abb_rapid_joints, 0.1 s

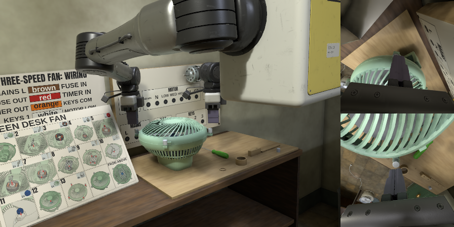R joints 66 45 -85 124 69 -89 -144, 399 -161 188, 0 0 -100, 67 -74 0, 0. L joints 84 9 -103 60 92 -75 92, 635 41 188, 0 0 -100, 65 -76 0, 0. Torso joints 430. Base. Camera -314 591 431, 77 -60 -20, -62 -78 -6
T_ROB_R: MoveAbsJ [66.2,44.6,-84.9,123.9,69.4,-89.3,-143.6], vmax, fine, tool0;
T_ROB_R: g_MoveTo 0.0;
T_ROB_L: MoveAbsJ [84.4,9.4,-103.2,59.9,92.3,-75.0,91.6], vmax, fine, tool0;
T_ROB_L: g_MoveTo 0.0;
Set_torso [429.7];
Set_base [0.0,0.0,0.0];

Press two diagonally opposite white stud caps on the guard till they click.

T_ROB_R: MoveAbsJ [65.1,44.3,-85.7,123.0,67.8,-88.4,-143.9], vmax, fine, tool0;
T_ROB_R: g_MoveTo 4.6;
T_ROB_L: MoveAbsJ [83.2,9.1,-103.4,59.3,91.6,-74.2,91.5], vmax, fine, tool0;
T_ROB_L: g_MoveTo 0.3;
